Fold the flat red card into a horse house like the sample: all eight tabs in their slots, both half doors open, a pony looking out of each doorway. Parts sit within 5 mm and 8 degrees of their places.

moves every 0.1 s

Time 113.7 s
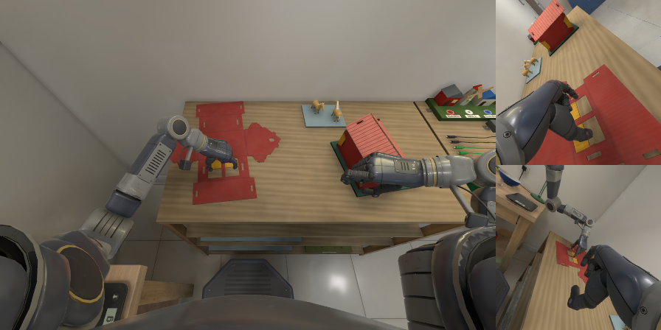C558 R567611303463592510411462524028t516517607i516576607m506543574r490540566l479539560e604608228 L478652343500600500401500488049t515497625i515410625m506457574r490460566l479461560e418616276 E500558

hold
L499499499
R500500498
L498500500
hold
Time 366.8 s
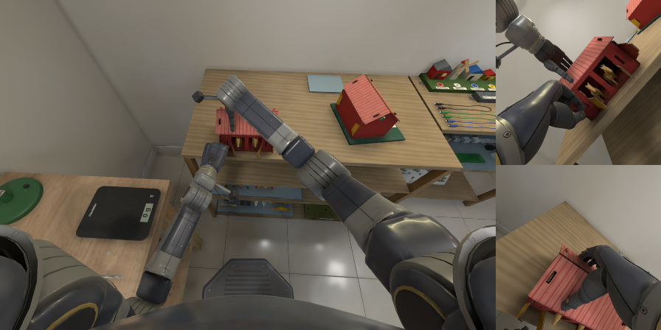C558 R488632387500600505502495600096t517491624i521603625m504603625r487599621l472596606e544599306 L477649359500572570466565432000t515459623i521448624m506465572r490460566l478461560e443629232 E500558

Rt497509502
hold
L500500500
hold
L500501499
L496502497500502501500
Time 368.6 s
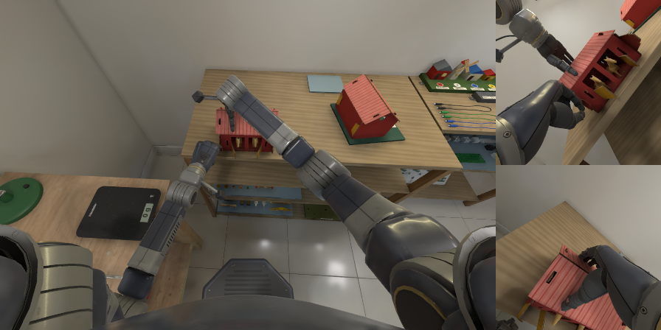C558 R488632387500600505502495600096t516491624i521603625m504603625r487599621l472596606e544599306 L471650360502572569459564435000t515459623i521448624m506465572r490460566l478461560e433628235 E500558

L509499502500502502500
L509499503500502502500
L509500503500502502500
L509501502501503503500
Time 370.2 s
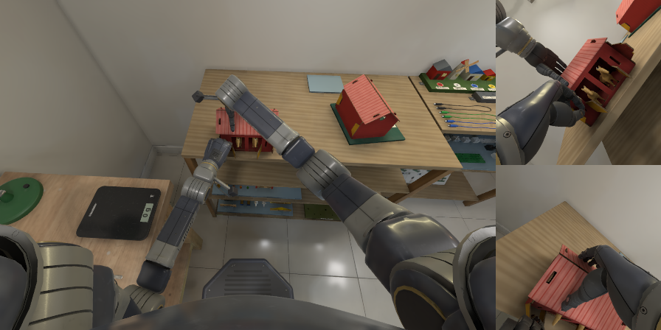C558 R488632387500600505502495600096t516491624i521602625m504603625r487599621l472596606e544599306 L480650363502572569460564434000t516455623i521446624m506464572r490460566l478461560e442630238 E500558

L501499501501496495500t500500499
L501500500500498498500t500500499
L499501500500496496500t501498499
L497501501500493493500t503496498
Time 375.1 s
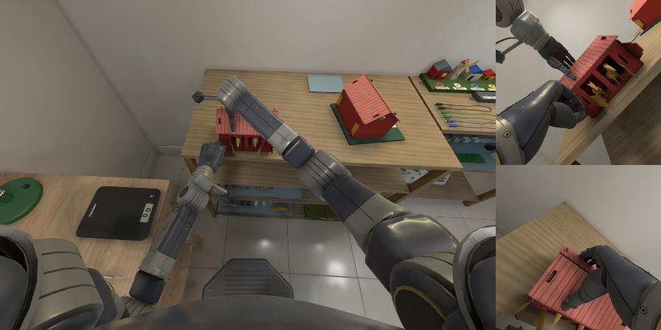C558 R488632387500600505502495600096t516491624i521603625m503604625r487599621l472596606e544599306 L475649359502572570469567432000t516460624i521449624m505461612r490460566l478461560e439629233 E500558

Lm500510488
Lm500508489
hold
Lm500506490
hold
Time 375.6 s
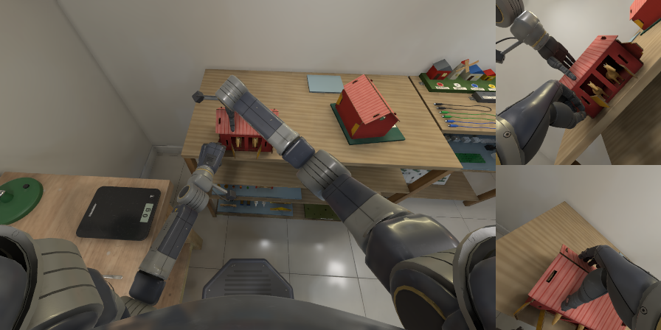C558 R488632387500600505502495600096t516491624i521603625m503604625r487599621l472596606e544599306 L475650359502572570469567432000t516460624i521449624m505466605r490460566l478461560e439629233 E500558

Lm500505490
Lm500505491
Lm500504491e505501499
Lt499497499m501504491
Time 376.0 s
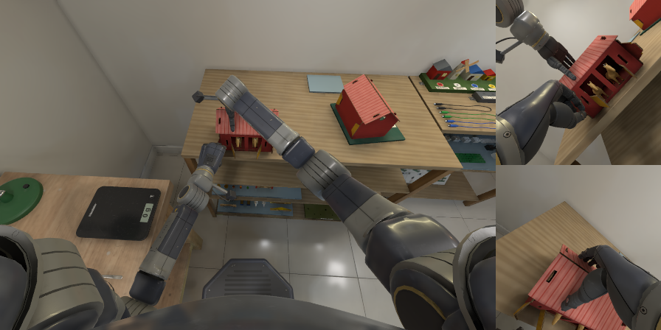C558 R488632387500600505502495600096t516491624i521603625m503604625r487599621l472596606e545599306 L476650359503572569469567432000t517460624i521449624m505468600r490460566l478461560e440629232 E500558

Lm501504491e508501498
Lm500503491
Le507500499
Lm500502492
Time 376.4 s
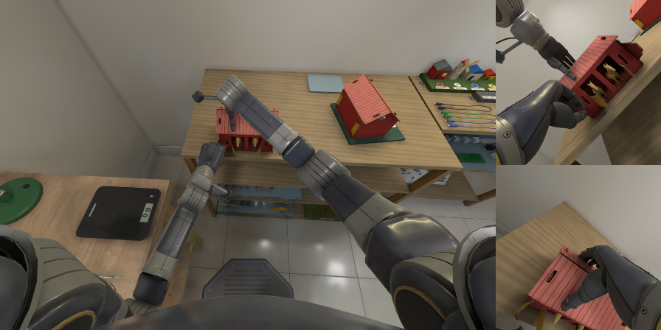C558 R488632387500600505502495600096t516491624i521603625m503604625r487599621l472596606e544599306 L476649359502572570469567432000t517460624i521448624m505469594r490460566l478461560e443629231 E500558

Lm501502492e507500499
Lm501502492
Lm500501492e506501499
hold
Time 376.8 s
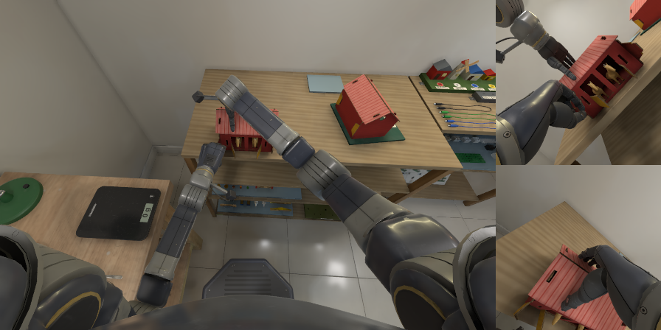C558 R488632387500600505502495600096t516491624i521603625m503604625r487599621l472596606e544599306 L476649359503572569469567432000t517460624i521448624m505469589r490460566l478461560e445629231 E500558

Lm500500493e506500499
Lt499497499m501500493
Lm501500493e506500499
Lm501499493
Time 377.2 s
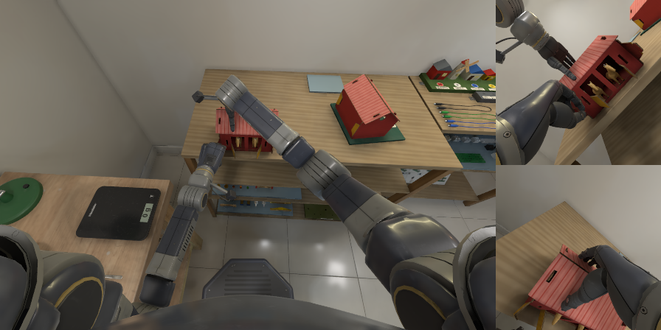C558 R488632387500600505502495600096t516491624i521603625m503604625r487599621l472596606e544599306 L476649359502572570470567432000t516460624i521448624m505468582r490460566l478461560e447629230 E500558

Lm500499494e506500500
Lm500498494
Lm500498495e506500500
Lm500498495
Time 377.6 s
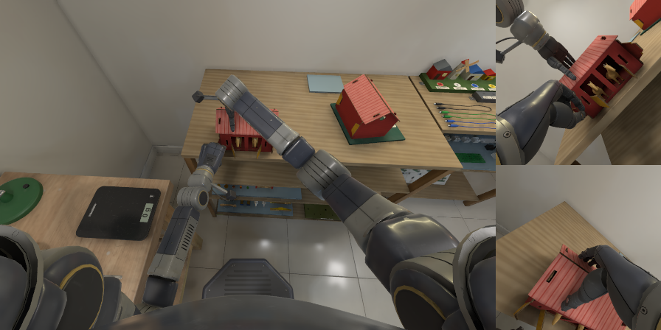C558 R488632387500600505502495600096t516491624i521603625m503604625r487599621l472596606e544599306 L476649359503572569469567432000t516460624i521448624m505465575r490460566l478461560e450629230 E500558

Lm500499497e507500500
hold
L499500500500500501500e507499500
L495500499500505505500e499500501
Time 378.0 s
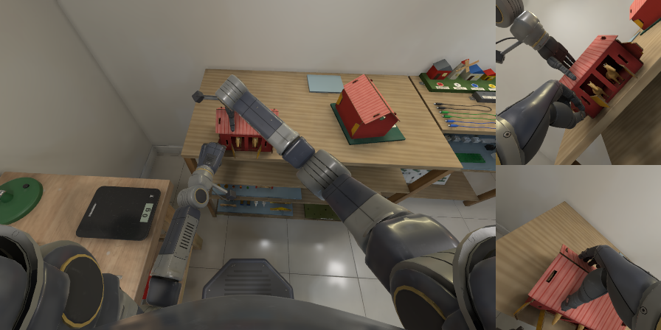C558 R488632387500600505502495600096t516491624i521603625m503604625r487599621l472596606e544599306 L476649359502572569469567432000t515459624i521448624m505464572r490460566l478461560e453629230 E500558

L488498499500509508500e492501503
L487496500501510509500e493502505
Rt496507501i501491502m501496500r501498501 L484496502501509508500
L484497504500508507500
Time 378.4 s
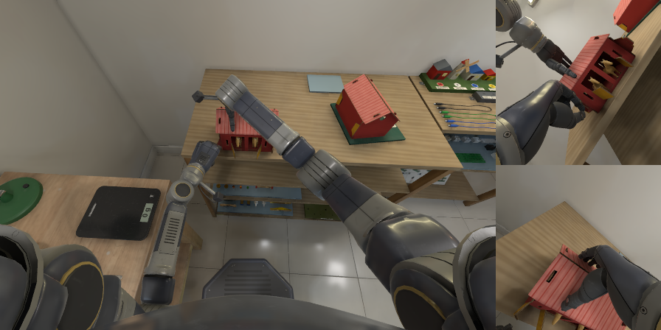C558 R488632387500600505502495600096t516491624i521603625m504603625r487599622l472596606e545599306 L470648359503572570452562438000t515459624i521448624m505464572r490460566l478461560e450629231 E500558

L484498506500506506500
L488499508500505505500
Rt496508502i500492502r500499500 L493499510500505505500
L498500510500505504500
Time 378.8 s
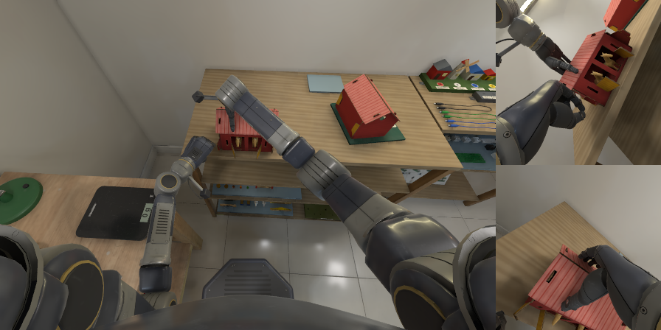C558 R488632387500600505502495600096t516490624i521603625m504603625r487599622l472596606e545599306 L464648363503572570442558443000t515459624i521448624m505464572r490460566l478461560e450630237 E500558

Rm500497501 L503500508500504504500
L507500504500503503500
L510500501500502502500
L511500499
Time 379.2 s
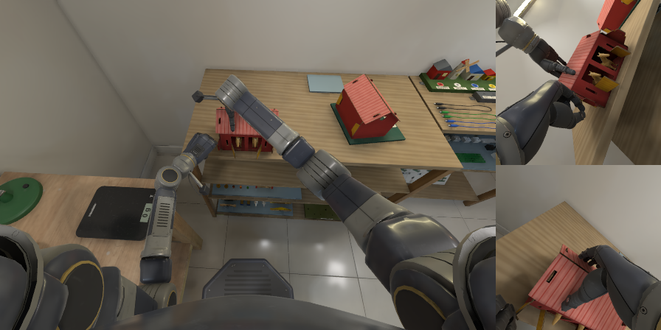C558 R488632387500600505502495600096t516491624i521603625m504604625r487600622l472596606e544599306 L467648365503572569437555446000t515460624i521449624m505464572r490460566l478461560e449630240 E500558

L512500498500501501500i500503499
Rt497507501 L512500498i500504498
L512500498500501501500i500505497
L511501498500503503500i499506497
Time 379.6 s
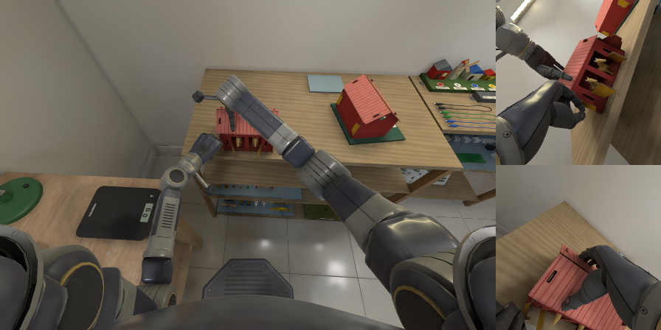C558 R488632387500600505502495600096t516491624i521603625m503604625r487600622l472596606e545599306 L471648364503572569435554447000t515460624i521451623m505464572r490460566l478461560e449630240 E500558

L510501499501506505500i499505497
L510500500501507507500i499504498
Ri501491502 L509500500500507507500i500502499
L509500500500508508500i500500501
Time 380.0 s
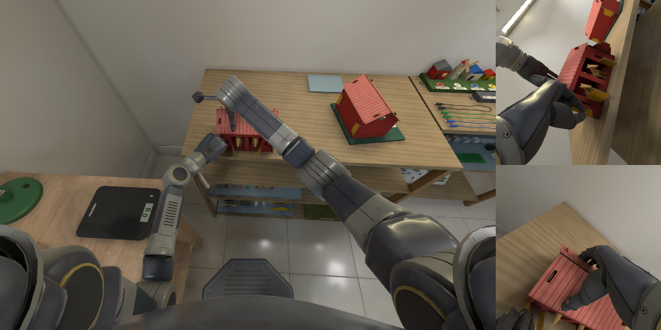C558 R488632387500600505502495600096t516491624i521603625m503604625r487600622l472596606e545599306 L475648364503572570426548454000t515461624i520452622m505464572r490460566l478461560e448631242 E500558

L509501501500508508500i500499501
Rt498508502i501492502 L510501501500509508500
L509500502501509509500i501498500
L506500502501506507500
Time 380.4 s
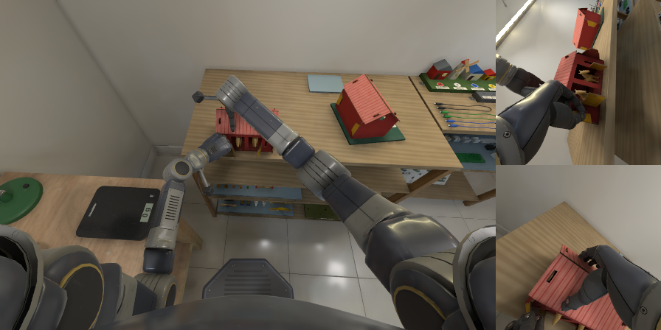C558 R488632387500600505502495600096t516491624i521603625m504604625r487600622l472596606e545599306 L479648364503572569415538464000t515461624i520450623m505464572r490460566l478461560e447631246 E500558

L503500501t502493498
L502500500500498497500t503489497i500501500
L501500501500493492500t504486495
L500500501500490490500t504484494
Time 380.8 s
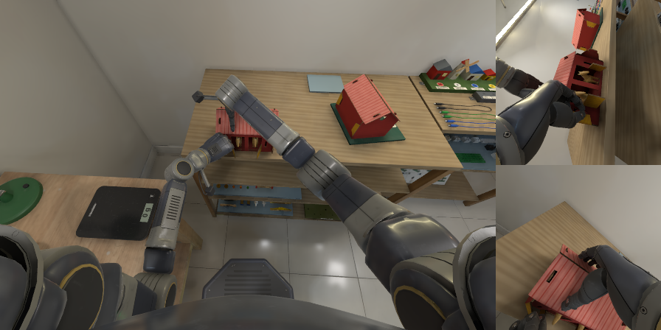C558 R488632387500600505502495600096t516491624i521603625m504604625r487600622l472596606e545599306 L480649364503572570417541462000t516458624i521448624m505464572r490460566l478461560e448631245 E500558

Rt497507502 L500499502499489489500t502491496
L500499502499488489500t500497499
L500499502500488489500t500499500
L500500502500489490500t499500500
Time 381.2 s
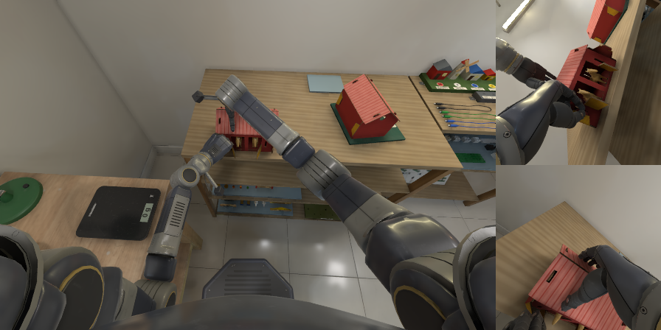C558 R488632387500600505502495600096t516491624i521603625m504604625r487600622l472596606e544599306 L480648365503572569432553448000t516458624i521447624m505464572r490460566l478461560e448631242 E500558

L500501504500490491500t499498499
Ri500491502 L499502504500490491500t499496498
L498502504500490490500t499494498
Lt499493497
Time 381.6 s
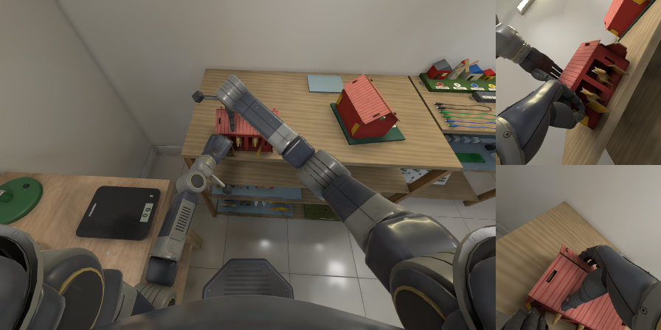C558 R488632387500600505502495600096t516491624i521603625m504604625r487600622l472596606e544599306 L480649366504572569449561439000t516458623i521448624m505464572r490460566l478461560e448630240 E500558

L499501503500501502500t499493498
L499501503500501502500t499493498
L497500503500496497500t500493498
L496501502500493494500
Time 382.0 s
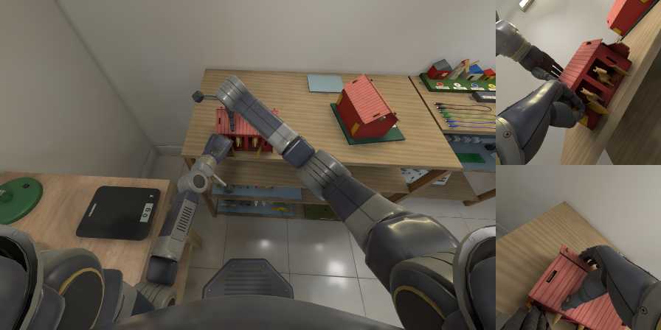C558 R488632387500600505502495600096t516491624i521603625m504604625r487600622l472596606e544599306 L480649366503572569451562438000t516456623i521446624m505464572r490460566l478461560e448630240 E500558

L496501502500492493500t500495498
L497500502500496497500t499496498
L498500503500502503500t499498499
L499500504501507508500t499499499
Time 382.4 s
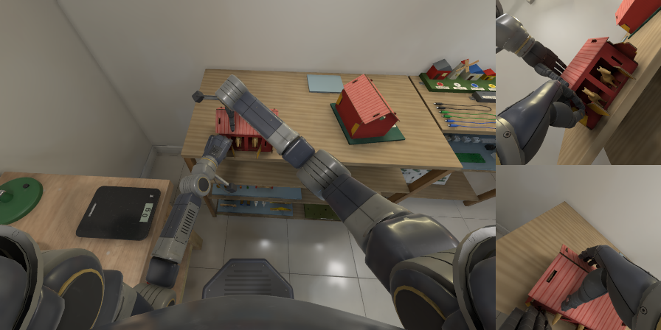C558 R488632387500600505502495600096t516491624i521603625m504604625r487600622l472596606e544599306 L480649366503572569456563436000t516456623i522446624m505464572r490460566l478461560e448630240 E500558

L499500504501511511500
L498500504501512512500t498499499
L498500504501512512500t498498500
L499500504501511512500
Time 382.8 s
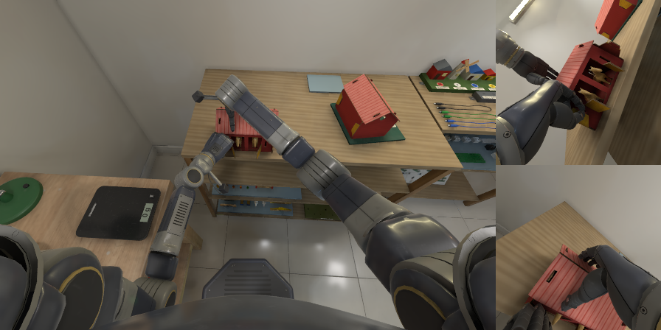C558 R488632387500600505502495600096t516491624i521603625m504604625r487600622l472596606e544599306 L480649367503572570435555447000t515458623i521448624m505464572r490460566l478461560e448631244 E500558

L499499503501510510500t500497500
L498499503500509509500t500496499
L498499504500508508500t501494498
L497499503t500493497
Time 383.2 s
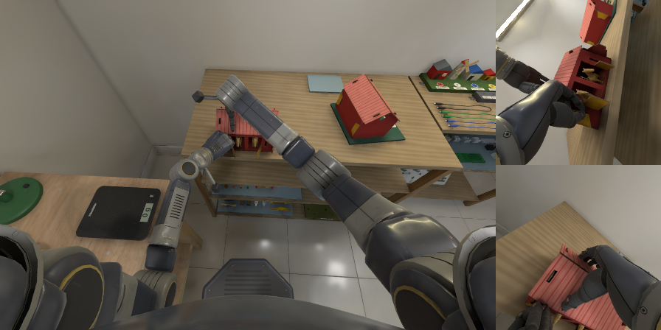C558 R488632387500600505502495600096t516491624i521603625m504604625r487600622l472596606e544599306 L481649368503572569422545457000t516459624i521448624m505464572r490460566l478461560e447631248 E500558

L495500500501498499500t499491496
L494500498500495495500t498491496
L494499496500494494500t499496498
L495499498500494495500t501499500
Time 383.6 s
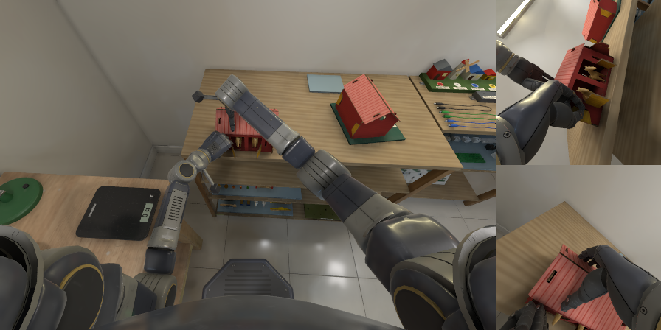C558 R488632387500600505502495600096t516491624i521603625m504604625r487599622l472596606e544599306 L479649367503572569426549453000t515456622i521447624m505464572r490460566l478461560e448631245 E500558

L496500501500495495500t501500500
L498500504500497497500t501500500
L499500505t501499500
L499500505500499500500i499504499
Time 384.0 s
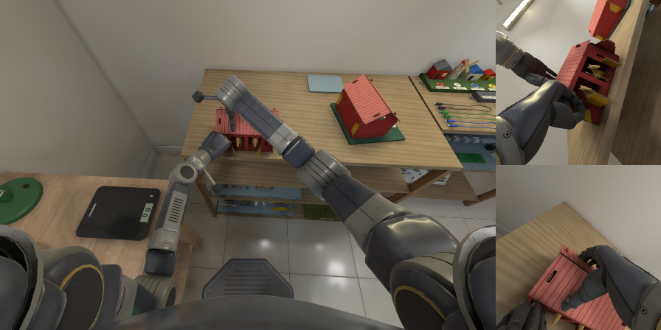C558 R488632387500600505502495600096t516491624i521603625m504604625r487600622l472596606e544599306 L478649368504572569431552450000t515459624i521450623m505464572r490460566l478461560e448631245 E500558

hold
L498500503i499503499
hold
Li499502499
Li499501499
Li500500499
Li501499499
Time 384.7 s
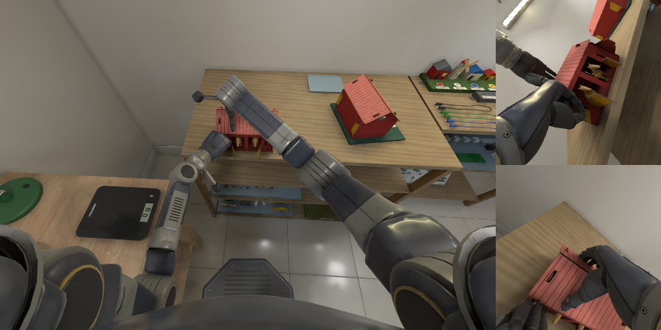C558 R488632387500600505502495600096t516491624i521603625m504604625r487600622l472596606e544599306 L478649368503572569431552449000t514461624i520451622m505464572r490460566l478461560e447631245 E500558

Li502498500
L498499498501498499500i502498501
L498499491501496497500i501499502
L498499485500494494500i499501501
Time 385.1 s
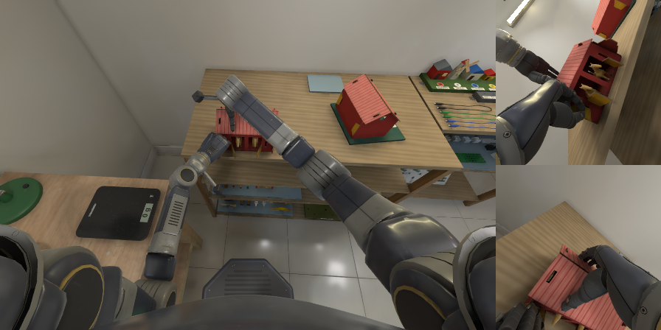C558 R488632387500600505502495600096t516491624i521603625m504603625r487599622l472596606e544599306 L477649365503572570435555447000t515459624i522448624m505464572r490460566l478461560e448631242 E500558

L498498483499492492500
L498497485499490490500i499502499
L497496488500488489500
L497496489500488488500
